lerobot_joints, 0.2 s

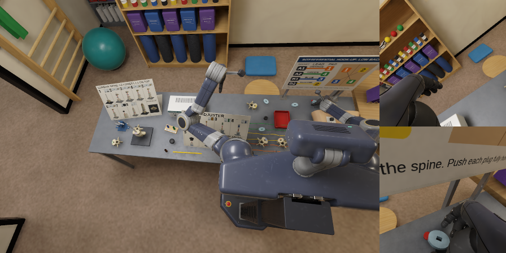R joints 40 67 -121 45 37 -26 115, 656 -377 16, 29 24 -93, 63 -78 0, 30, tips 15 16 125, 15 78 125, 6 44 74, -10 40 66, -22 39 59. L joints 49 82 -34 100 62 -116 27, 481 291 484, 0 0 -100, -100 0 0, 96, tips 15 12 123, 21 -106 124, 4 -106 125, -13 -107 122, -28 -104 102. Torso joints 639. Base. Camera -126 268 1305, 38 17 -91, 12 -98 -14
{"right_j1.pos": 40.4, "right_j2.pos": 66.8, "right_j3.pos": -121.3, "right_j4.pos": 44.6, "right_j5.pos": 37.2, "right_j6.pos": -26.4, "right_j7.pos": 115.0, "right_grip.pos": 31, "right_thumb_x.pos": 15.1, "right_thumb_y.pos": 15.8, "right_thumb_z.pos": 124.7, "right_index_x.pos": 15.1, "right_index_y.pos": 77.9, "right_index_z.pos": 125.5, "right_middle_x.pos": 6.2, "right_middle_y.pos": 43.8, "right_middle_z.pos": 73.8, "right_ring_x.pos": -9.5, "right_ring_y.pos": 40.1, "right_ring_z.pos": 65.9, "right_little_x.pos": -21.7, "right_little_y.pos": 39.5, "right_little_z.pos": 59.2, "left_j1.pos": 49.4, "left_j2.pos": 82.5, "left_j3.pos": -34.2, "left_j4.pos": 99.7, "left_j5.pos": 61.7, "left_j6.pos": -115.6, "left_j7.pos": 26.8, "left_grip.pos": 100, "left_thumb_x.pos": 15.0, "left_thumb_y.pos": 12.0, "left_thumb_z.pos": 123.1, "left_index_x.pos": 21.1, "left_index_y.pos": -105.7, "left_index_z.pos": 124.2, "left_middle_x.pos": 4.0, "left_middle_y.pos": -106.2, "left_middle_z.pos": 125.3, "left_ring_x.pos": -12.5, "left_ring_y.pos": -106.9, "left_ring_z.pos": 121.6, "left_little_x.pos": -28.1, "left_little_y.pos": -104.4, "left_little_z.pos": 102.2, "t1.pos": 638.5, "forward.pos": 0.0, "left.pos": 0.0, "turn_left.pos": 0.0}

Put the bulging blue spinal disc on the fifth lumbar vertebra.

{"right_j1.pos": 40.1, "right_j2.pos": 66.2, "right_j3.pos": -121.2, "right_j4.pos": 43.8, "right_j5.pos": 37.0, "right_j6.pos": -26.0, "right_j7.pos": 114.9, "right_grip.pos": 31, "right_thumb_x.pos": 15.0, "right_thumb_y.pos": 15.7, "right_thumb_z.pos": 124.7, "right_index_x.pos": 15.1, "right_index_y.pos": 77.9, "right_index_z.pos": 125.5, "right_middle_x.pos": 6.2, "right_middle_y.pos": 43.8, "right_middle_z.pos": 73.9, "right_ring_x.pos": -9.6, "right_ring_y.pos": 40.0, "right_ring_z.pos": 65.7, "right_little_x.pos": -21.6, "right_little_y.pos": 39.5, "right_little_z.pos": 59.3, "left_j1.pos": 49.3, "left_j2.pos": 82.5, "left_j3.pos": -34.3, "left_j4.pos": 99.5, "left_j5.pos": 61.7, "left_j6.pos": -115.6, "left_j7.pos": 26.8, "left_grip.pos": 100, "left_thumb_x.pos": 15.0, "left_thumb_y.pos": 12.0, "left_thumb_z.pos": 123.1, "left_index_x.pos": 21.1, "left_index_y.pos": -105.7, "left_index_z.pos": 124.2, "left_middle_x.pos": 4.0, "left_middle_y.pos": -106.2, "left_middle_z.pos": 125.3, "left_ring_x.pos": -12.5, "left_ring_y.pos": -106.9, "left_ring_z.pos": 121.6, "left_little_x.pos": -28.1, "left_little_y.pos": -104.4, "left_little_z.pos": 102.2, "t1.pos": 638.5, "forward.pos": 0.0, "left.pos": 0.2, "turn_left.pos": 0.0}
